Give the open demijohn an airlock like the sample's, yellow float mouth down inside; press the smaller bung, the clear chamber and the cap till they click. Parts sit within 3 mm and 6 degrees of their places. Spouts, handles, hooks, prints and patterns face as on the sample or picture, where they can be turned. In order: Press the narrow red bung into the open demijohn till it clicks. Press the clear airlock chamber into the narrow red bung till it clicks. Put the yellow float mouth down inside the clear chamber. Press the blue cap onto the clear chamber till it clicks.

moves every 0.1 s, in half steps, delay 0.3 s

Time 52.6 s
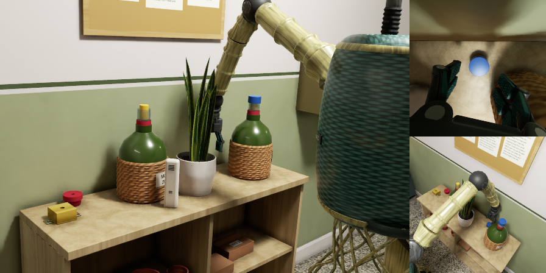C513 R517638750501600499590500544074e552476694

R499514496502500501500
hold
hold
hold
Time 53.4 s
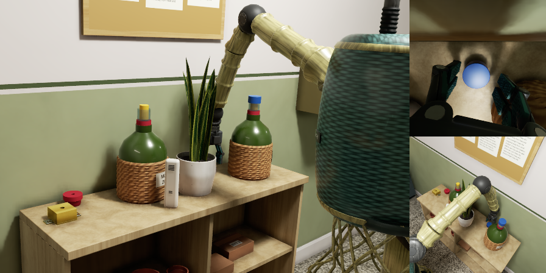C513 R518650751500600500590500544074e549486698

hold
hold
hold
hold
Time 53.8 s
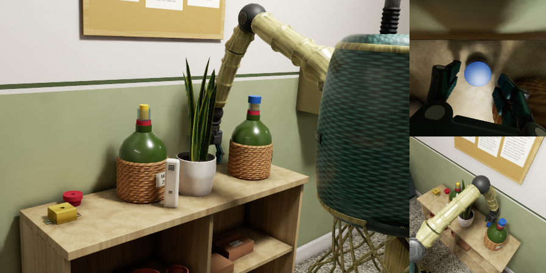C513 R518649750500600500590500544074e549485697

R499512508
R498524510
R500532506
R498534499
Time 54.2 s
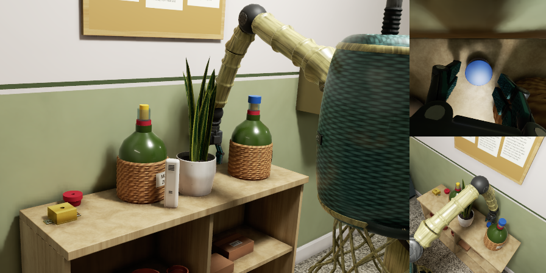C513 R518649750500600500590500544074e550487698

R499528496
R501520496
R500508494
R500500494
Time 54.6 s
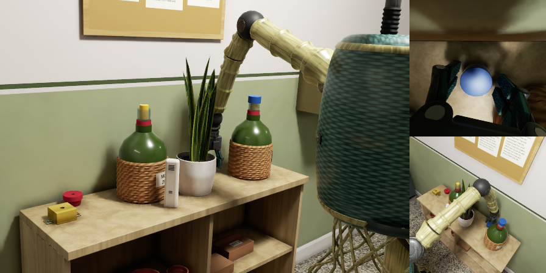C513 R518657752500600499590500544074e549492700

hold
R499496496502500501474
R499496496
R501498496500500500500
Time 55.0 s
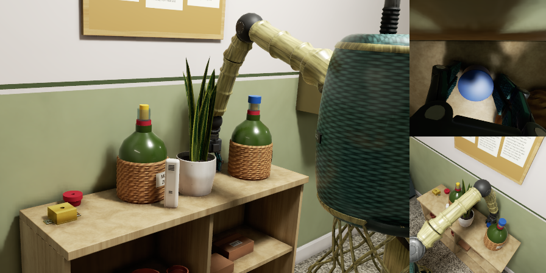C513 R518659752500600500590500544074e548494701

hold
hold
hold
hold
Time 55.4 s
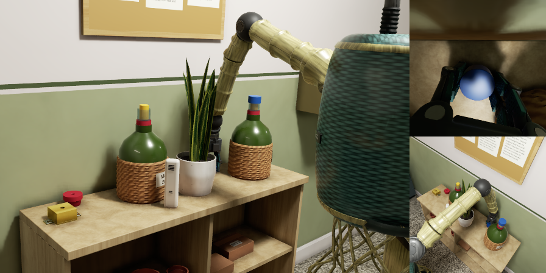C513 R518659751500600500590500544057e548493700

hold
hold
hold
R501502503
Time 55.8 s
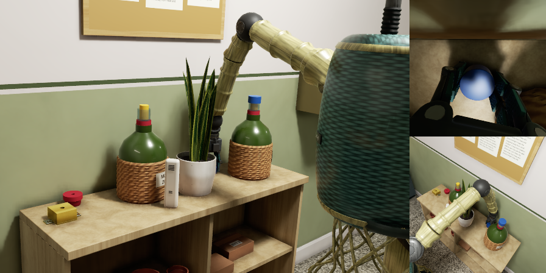C513 R518659751500600500590500544057e548494701

R501502504
R501504504
hold
hold
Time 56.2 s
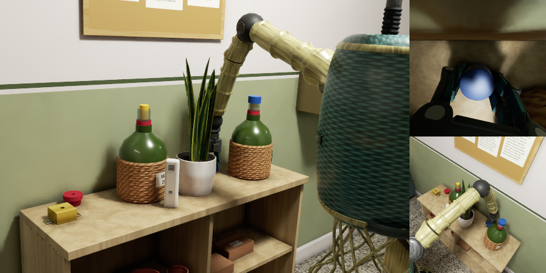C513 R518659751500600500590500544057e548495701

R500492500
R500476500
R499446497
R496420492
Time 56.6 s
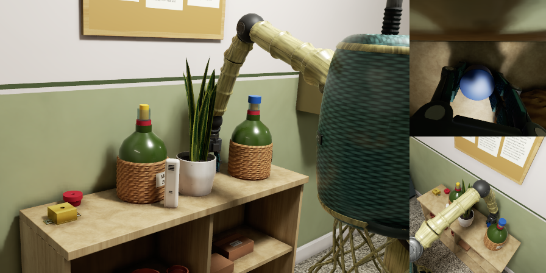C513 R518659752500600500590500544057e549496702

R498400487
R501392479
R510392461
R521402442
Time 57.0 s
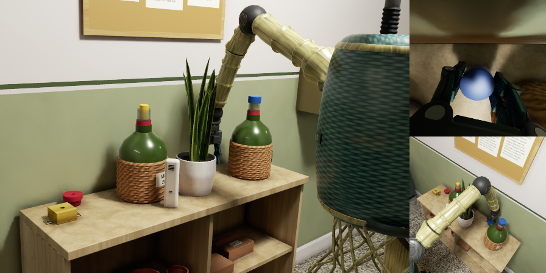C513 R518647752499600500590501544057e550487699

R535422423501498498500
R542442409
R548460405499498497500
R550470403498498499500
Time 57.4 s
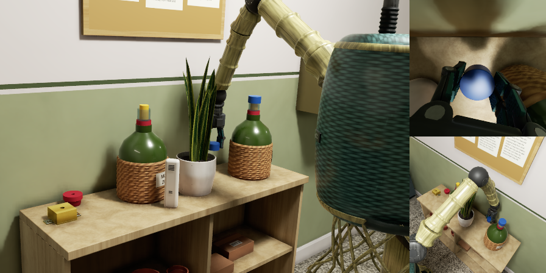C513 R521626745499600500590501544057e554466688

R551476406498496499500
R551478412
R552478417
R551480419498498499500
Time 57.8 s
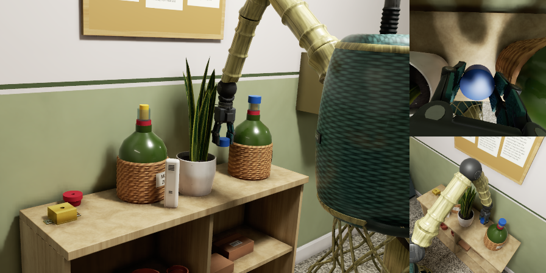C513 R531617724499600501589500546057e560451678

R545476412498496499500
R536464400
R524456394499498497500
R512452392
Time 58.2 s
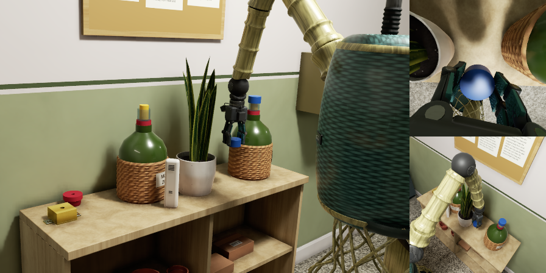C513 R542612705499600500588500548057e565442670

R498450395500496500500
R485448403
R471448415498496499500
R459448421
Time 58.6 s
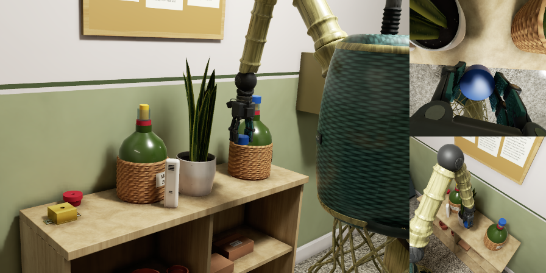C513 R546602683500600501587499549057e568431655

R446444421498498499500
R437442422497496501500
R431442428
R426444439497498501500
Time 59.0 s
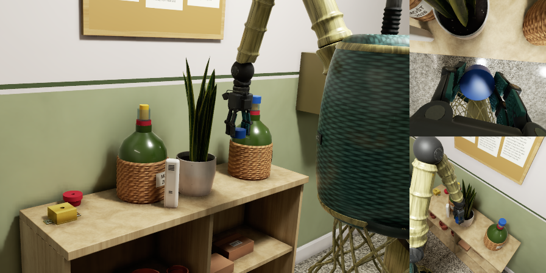C513 R540591665501600501586499551057e570422634

R419446447497498501500
R412448451497496501500
R406448459
R401450474500498500500
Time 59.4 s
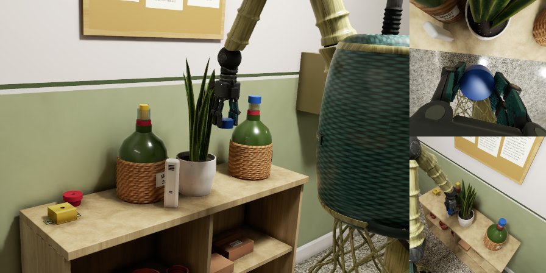C513 R525579651500600500585499553057e572418613

R396458492499498502500
R395466506499496502500
R396472522
R398474533499496502500
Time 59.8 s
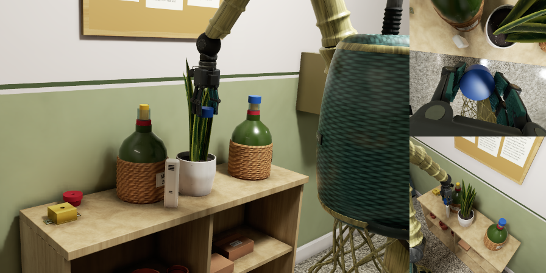C513 R505569644501600500584499555057e570418601

R401480543
R404486552
R405490557502498501500
R407490557
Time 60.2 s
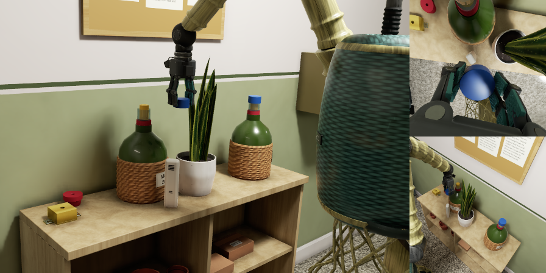C513 R483563649501600500582500557057e560422602

R410488554501496503500
R418490551
R434498540
R453510530
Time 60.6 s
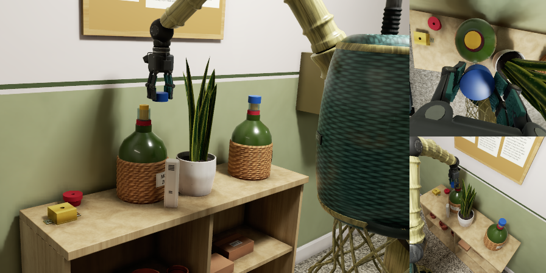C513 R463561661501600500582499558057e548430609

R473520516
R490522505
R500514500
hold
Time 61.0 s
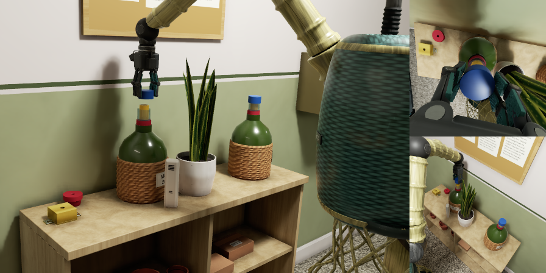C513 R450561669500600500581500559057e539438617

hold
hold
hold
hold
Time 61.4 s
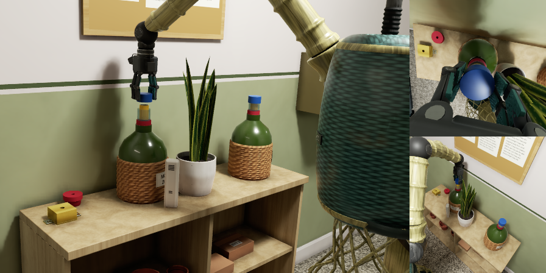C513 R450564669500600500581500559057e537440618

R501498496
R499496496
hold
R501498498
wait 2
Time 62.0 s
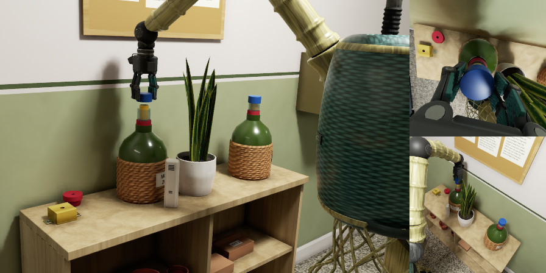C513 R449564669500600500581500559057e537439618

R501510498
R501522498
R501528498
R500526500
R500526500
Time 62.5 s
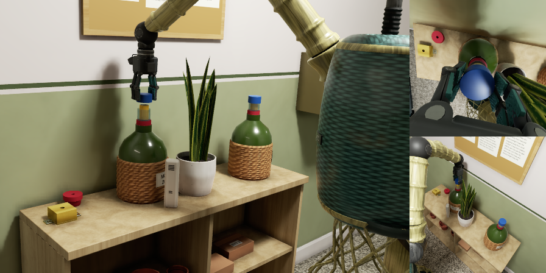C513 R450565669500600500581500559057e536440618

R501524498
R501514498
hold
hold
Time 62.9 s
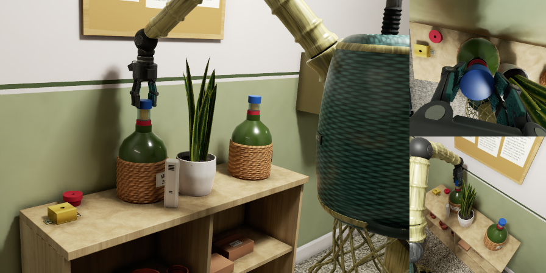C513 R450571669500600500581500559057e534442619

R501506498
R498514499
R498520499
R498530499
R497538501
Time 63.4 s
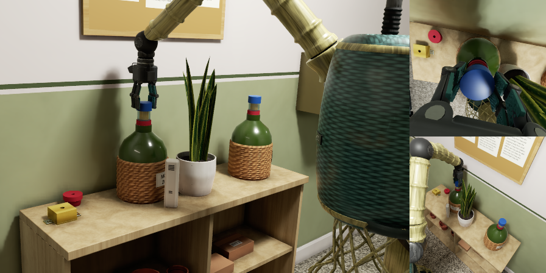C513 R450573669500600500581500559057e533443619

R497544501
hold
hold
R498532499
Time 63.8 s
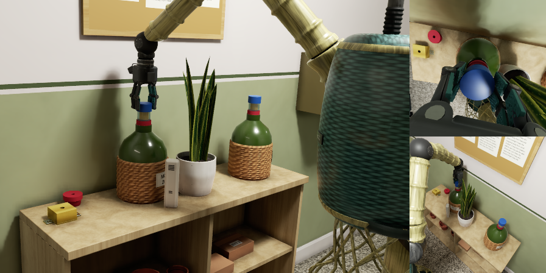C513 R450573669499600500581500559057e532443620

R500520500
R500508500
R501498498
R501496498
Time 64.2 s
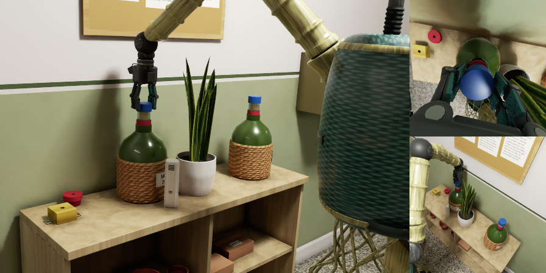C513 R450573669499600500581500559057e532444620

hold
hold
R501498498
R501500498500500500520
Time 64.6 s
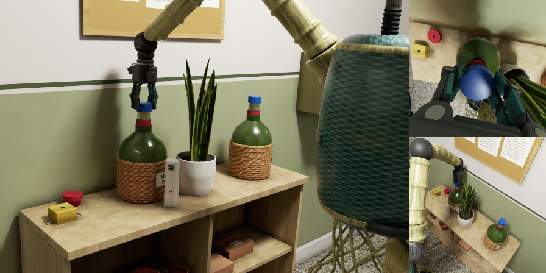C513 R450573669500600500581500559057e533443619

hold
hold
hold
hold
hold
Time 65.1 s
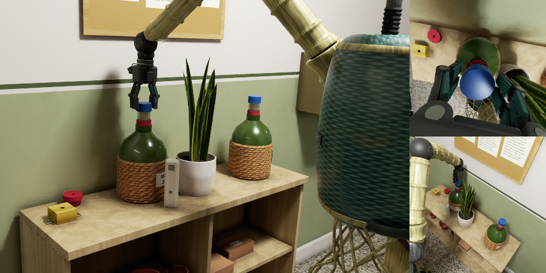C513 R450573669500600500581500559077e533443619

R500486500
R500472500500498500504
R503448499
R503428499500500500504
R503416499
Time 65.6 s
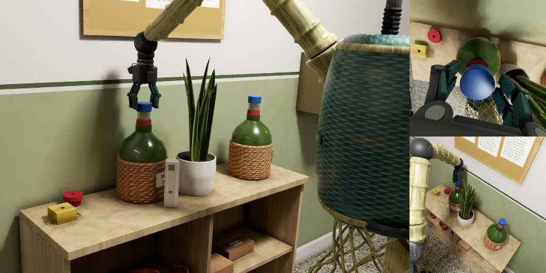C513 R449572669500600500581500559077e533443619

R503420499
R500442500
R498464499
R498484499
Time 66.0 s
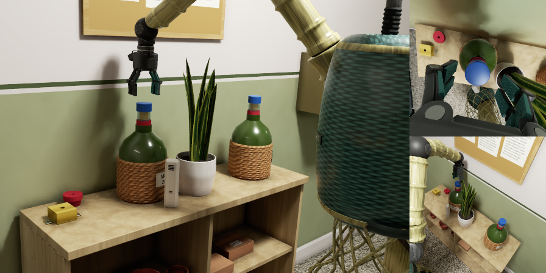C513 R450558669500600500581500559085e539437617

hold
R501500498
hold
hold
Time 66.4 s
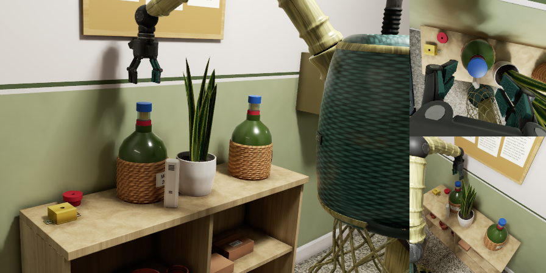C513 R449549669500600500581500559084e542435616

hold
hold
hold
hold
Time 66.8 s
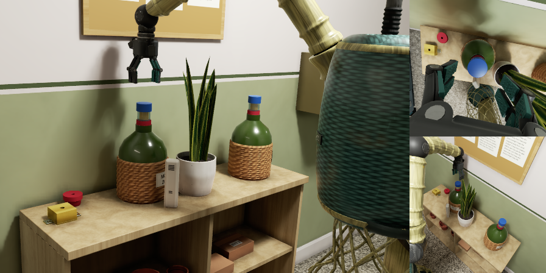C513 R450549669500600500581500559084e542435616

hold
hold
hold
hold
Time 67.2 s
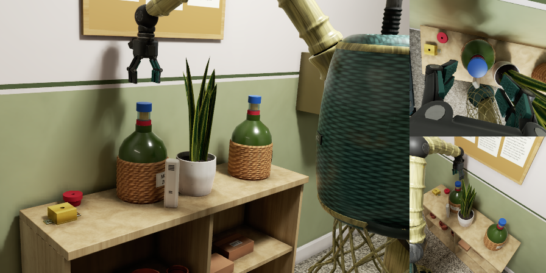C513 R449549669500600500581500559085e542435616

done
